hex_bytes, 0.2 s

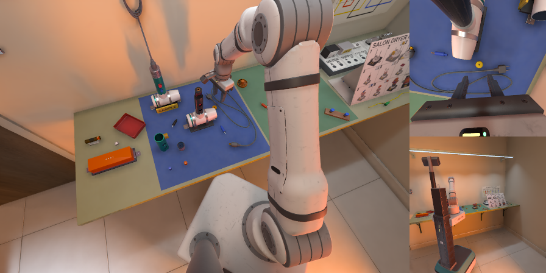R 67 643 542, -3 100 -2, -60 0 80, 43. Base. Head 28 63. Camera 739, 0 89 45, 100 0 0

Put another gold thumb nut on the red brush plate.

8698418E78107BA6AD9B1800800800800800
